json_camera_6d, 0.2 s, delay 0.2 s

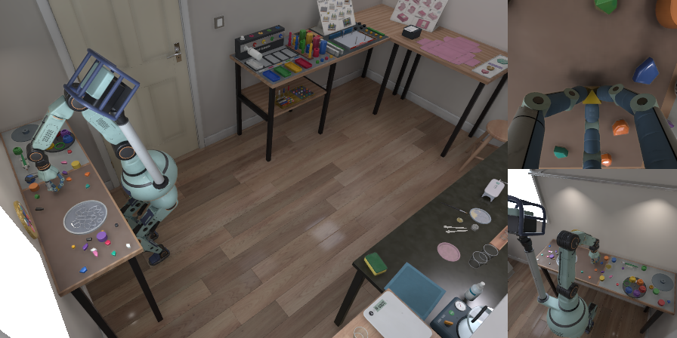R -1035 96 1825, -1 70 71, -9 -71 70, 13, tips 0 -16 146, 13 7 147, -11 6 147. Base. Camera 1411, 1 -70 -71
{"arm": {"position": [-1.035, 0.096, 1.825], "rotation": [-0.996, 0.057, -0.069, -0.089, -0.710, 0.698], "gripper": 0.013, "thumb": [0.000, -0.016, 0.146], "index": [0.013, 0.007, 0.147], "middle": [-0.011, 0.006, 0.147]}, "base": [0.000, 0.000, 0.000]}

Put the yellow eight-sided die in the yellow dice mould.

{"arm": {"position": [-1.055, 0.035, 1.816], "rotation": [-0.991, 0.086, -0.099, -0.131, -0.706, 0.696], "gripper": 0.000, "thumb": [0.000, -0.013, 0.145], "index": [0.008, 0.006, 0.145], "middle": [-0.006, 0.004, 0.144]}, "base": [0.000, 0.000, 0.000]}
